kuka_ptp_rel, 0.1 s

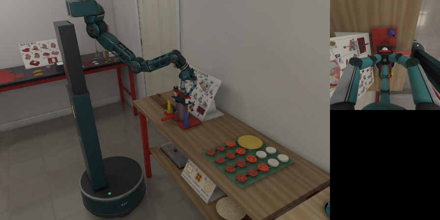R joints 49 43 70 12 -75 163, 477 -421 232, -1 0 -100, -86 51 1, 22, tips 0 -20 152, 17 10 153, -17 10 152. Torso joints 782. Base. Camera -345 -1714 906, 40 79 -46, 88 -48 -5

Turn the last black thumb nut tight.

PTP_REL {A1 0.33, A2 0.48, A3 -0.02, A4 1.89, A5 -1.23, A6 -3.21}
GRIP(21.6)
